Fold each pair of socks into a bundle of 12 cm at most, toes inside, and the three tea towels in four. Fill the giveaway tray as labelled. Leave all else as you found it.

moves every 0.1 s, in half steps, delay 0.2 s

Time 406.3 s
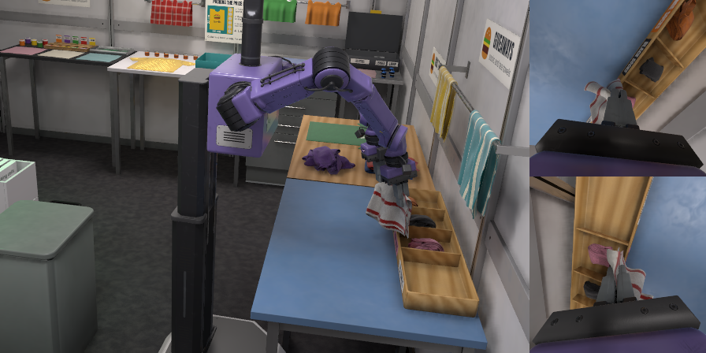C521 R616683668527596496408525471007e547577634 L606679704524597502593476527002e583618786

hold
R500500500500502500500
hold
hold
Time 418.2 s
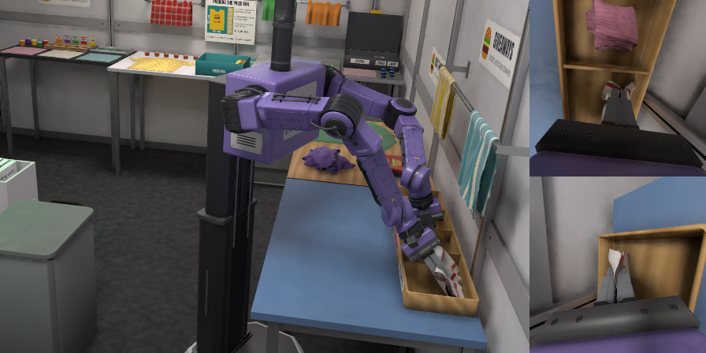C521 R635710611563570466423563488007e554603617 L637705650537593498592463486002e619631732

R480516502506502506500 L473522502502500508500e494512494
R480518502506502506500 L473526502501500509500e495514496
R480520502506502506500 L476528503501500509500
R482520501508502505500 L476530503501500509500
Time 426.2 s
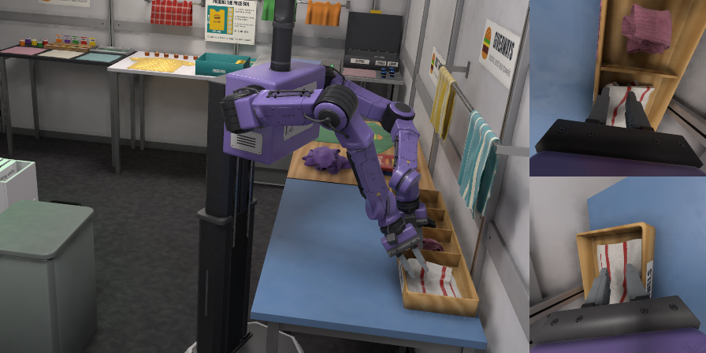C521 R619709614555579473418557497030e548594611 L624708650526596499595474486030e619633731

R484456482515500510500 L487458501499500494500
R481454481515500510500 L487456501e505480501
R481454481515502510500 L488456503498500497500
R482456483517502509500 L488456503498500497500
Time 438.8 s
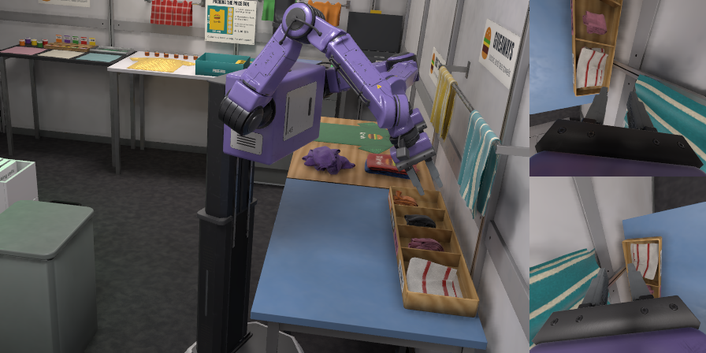C521 R610634592554584492417555512036e528552650 L618633642554584493583445488036e614590725

R511412487 L509414488e477462493
R512410488 L512414488e476464491
R514412489501500497500 L513414490e476468491
R515412491 L515412491e475468489
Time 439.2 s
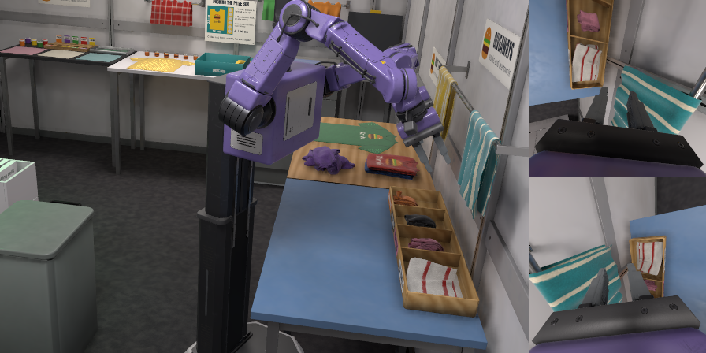C521 R612620590555583492417555511036e527551653 L619619640555583492583445488036e611585725

R517412490500500500500 L516414492e474470488
R520412490 L521416492501500502500e472474484
R527418491500500504500 L527420491e471480480
R542432489501500506500 L544434488500500504500e476490475
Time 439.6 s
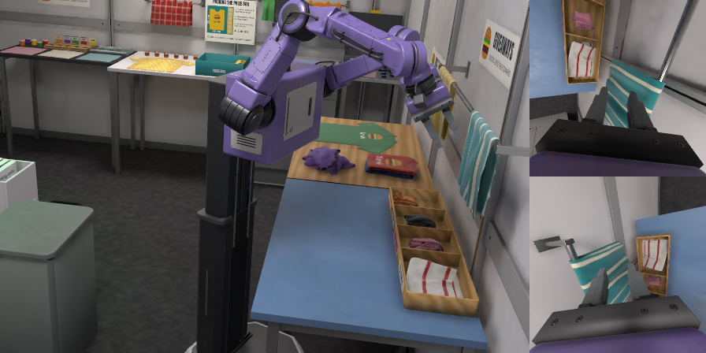C521 R614604588555583492418555512036e526551653 L622604638555583492583445489036e607579723

R557450486501500506500 L556452485500500504500e480502470
R568472485501500506500 L566476486501500506500
R569490486500500504500 L565492488501500506500
R557498489500500504500e547546462 L555498490
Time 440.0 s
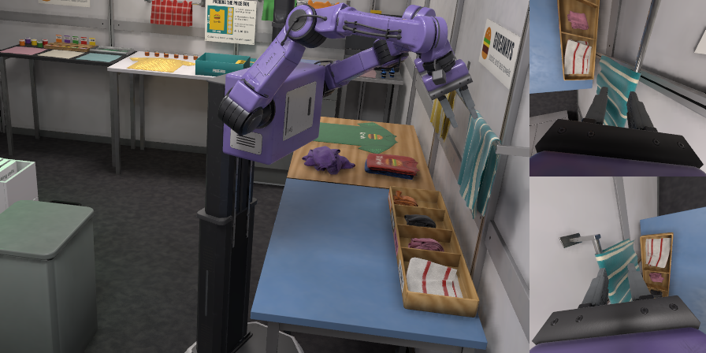C521 R624592586551586493415552512036e534556645 L631592636551586493585448488036e601578717

R539500495e537538476 L539500495498500501500
R522500501 L521500499
hold
hold
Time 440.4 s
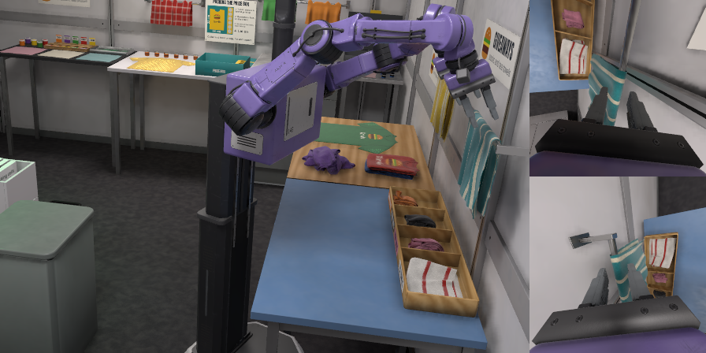C521 R632592584549587493414550512036e541563640 L639592635549587493586450488036e600579714

hold
hold
R504504502 L503504498
R506508506 L506508499
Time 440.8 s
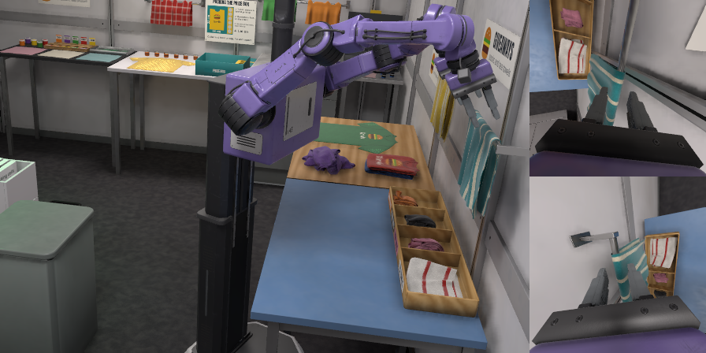C521 R632592585550587493414550512036e541563640 L639592635550586493586450488036e600580714

R512514512 L509516499
R513518513 L512522500
R515522514 L514524501501500502500
R516526511 L516526500
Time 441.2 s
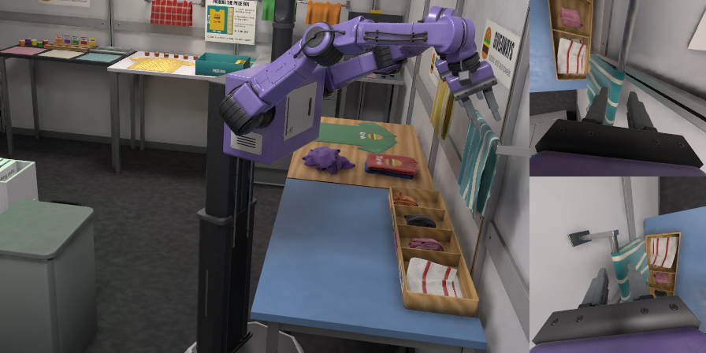C521 R634594586550587493414550512036e542563641 L640594635550586493586450488036e601581715

R518526506 L515526498
R515528502 L515526498
R516526500 L515524498
R516526500 L515524498
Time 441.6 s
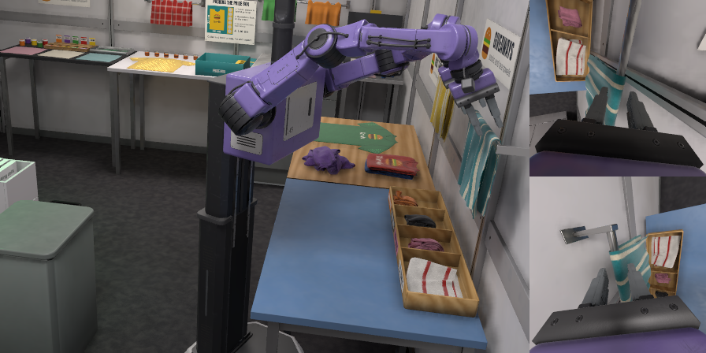C521 R637599588550587493414550512036e544565641 L643599635549587493586450488036e603583715

R515524498 L513522499e512518500
R512522497 L511520498
R508516498 L509516499
R506512499 L506512499
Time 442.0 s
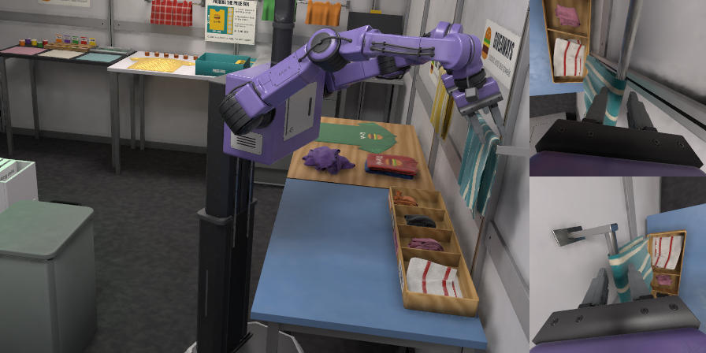C521 R640603587550587493414550512036e545567641 L646603634549587493586450488036e605585715

hold
hold
R500500500
hold
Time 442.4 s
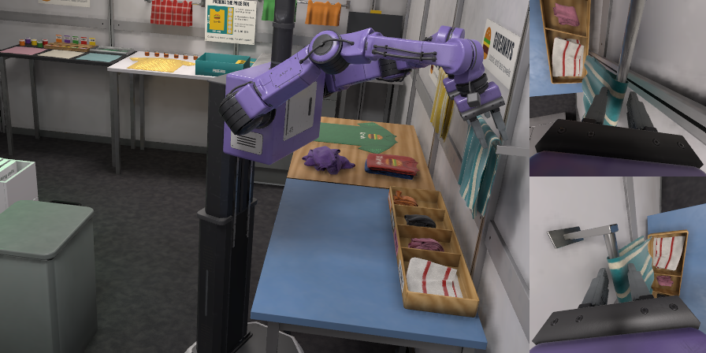C521 R640605587550587493414550512036e546568640 L647605634549587493586450488036e605586715

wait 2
R500500500500500500497 L501500502500500500497
hold
R500500500500500500497 L500500500500500500497
hold
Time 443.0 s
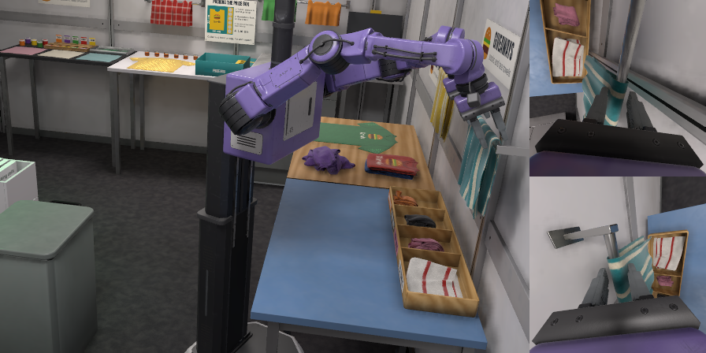C521 R640605587550587493414550512033e546568640 L647605634549587493586450488033e606586715

R498498501500500500497 L500500500500500500497
hold
R498498501500500500497 L500500500500500500497
L498500501
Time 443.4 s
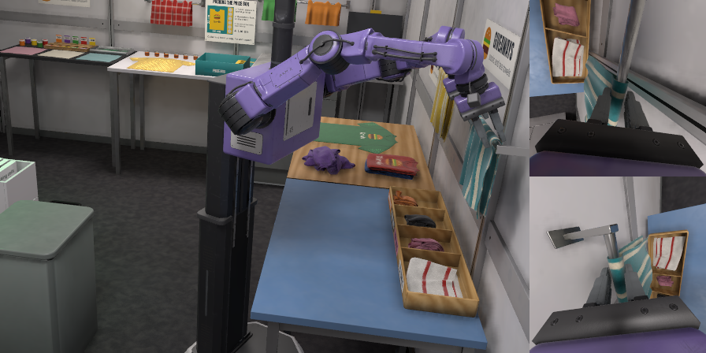C521 R640605587550587493414550512027e546568640 L647605634549587493586450488027e605586715

R500500500500500500497 L498500501500500500497
hold
R500500500500500500497 L500498500500500500497
hold
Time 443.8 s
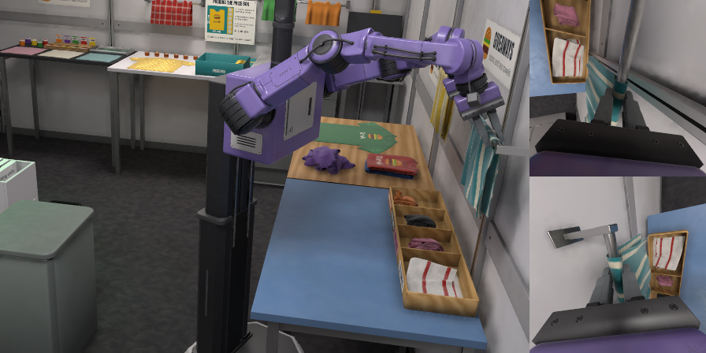C521 R640605587550587493414550512021e546568640 L647605634549587493586450488021e606586715

R503500501500500500497
hold
hold
R502500499500500500496
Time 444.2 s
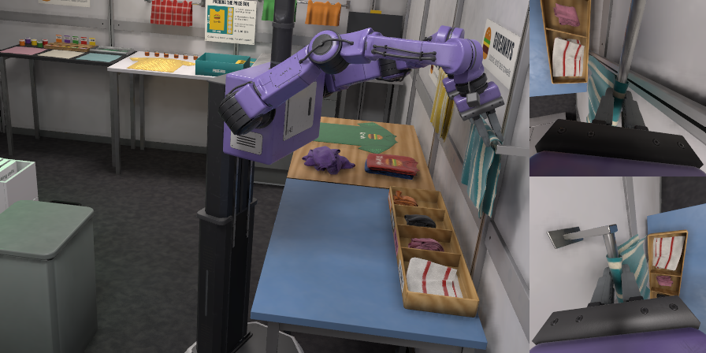C521 R640605587549587493414550512018e546568640 L647605634549587493586450488019e606586715

R502500499500500500509 L503500501500500500497
L503500501500500500496
L503500501500500500509
hold
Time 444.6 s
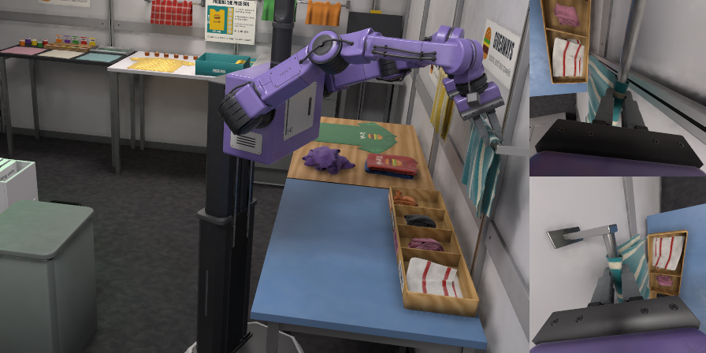C521 R640605587549587493414550512019e546568640 L647605634549587493586450488019e605586715

hold
hold
hold
hold
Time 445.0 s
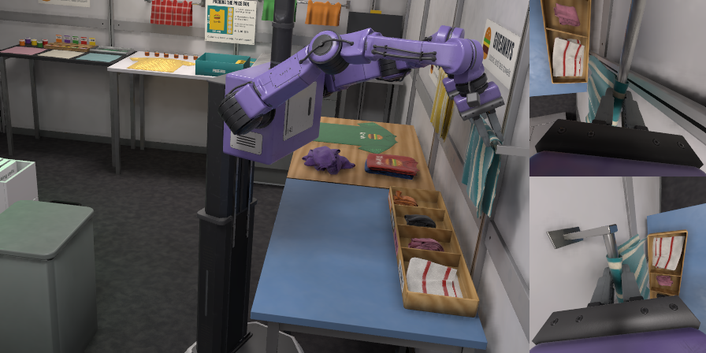C521 R640605587549587493414550512019e546568640 L647605634549587493586451488019e606586715

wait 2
R500498500 L500498500
R500496500 L500496500
hold
R498494501 L498494501
hold
R499494503 L498494501
